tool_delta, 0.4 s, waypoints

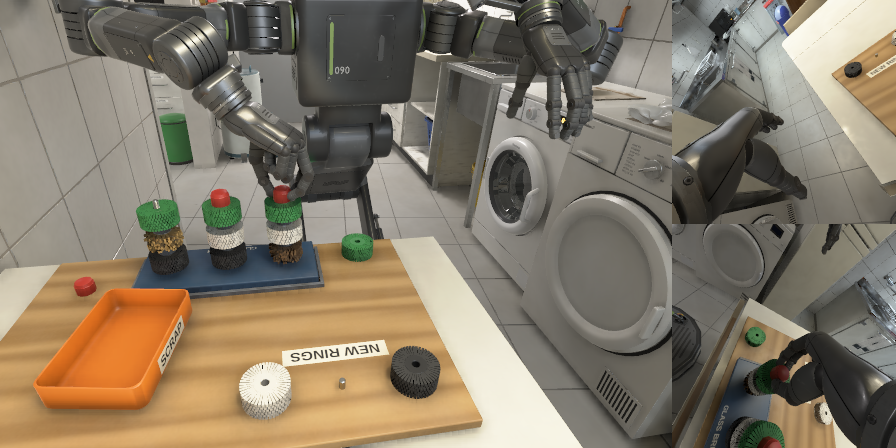R -83 255 556, -1 100 -1, 100 1 -9, 19, tips 17 30 124, 23 64 125, 6 65 125, -10 42 56, -22 42 51. L 316 161 622, 0 100 0, -20 0 98, 96, tips 15 12 123, 21 -106 124, 4 -106 125, -13 -107 122, -28 -104 102. Base. Camera 421, 0 49 87, 100 -1 0

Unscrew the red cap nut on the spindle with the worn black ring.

R499499500499500396485t498519493i499491497m500490496r500500500l500500500 L500499501500500500500 B500500500
